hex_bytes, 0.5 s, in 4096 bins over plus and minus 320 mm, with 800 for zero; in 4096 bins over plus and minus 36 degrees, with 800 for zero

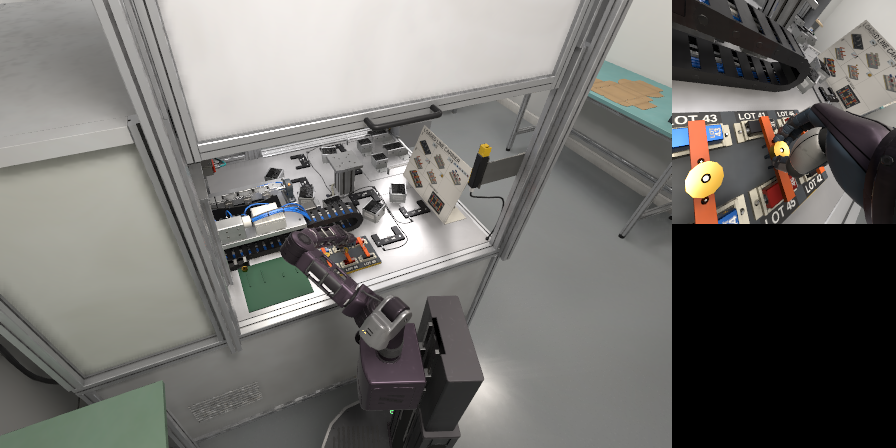R 34 1188 1091, -1 100 0, 48 0 88, 16, tips 9 25 104, 21 51 105, 6 55 106, -8 33 50, -18 33 45. Base. Camera 1252, 0 69 72, 100 0 0

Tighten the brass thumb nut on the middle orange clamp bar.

80680180080B7F9C7AFFF8148027FE8008008008007F87F68008037F7800800800800800800
